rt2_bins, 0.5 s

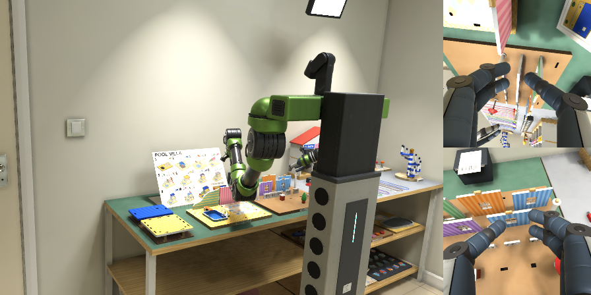R 547 -419 174, 79 -8 -61, -9 -100 2, 29, tips 0 -24 146, 12 22 147, -12 22 147. L 623 -83 170, -13 -37 -92, 99 -6 -11, 18, tips 0 18 145, 12 -17 147, -12 -17 147. Base. Camera -938 1119 680, 81 -56 -19, -56 -83 5

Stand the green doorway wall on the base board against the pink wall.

0 128 128 128 128 128 128 196 128 128 128 128 128 128 128 128 128 156 56 114 148 129 129 220 128 128 128 128 128 128 128 128 128 128 128 128
